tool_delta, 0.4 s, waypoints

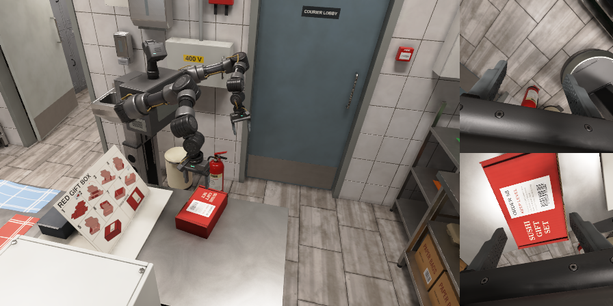R -114 838 982, 3 100 -1, -92 3 39, 90. L 106 897 1546, 17 98 -12, -94 13 -31, 80. Base. Camera 1930, 2 57 82, 100 -4 0

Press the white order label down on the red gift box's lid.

R501499501500500499500 L501500500501500501500 B500500500
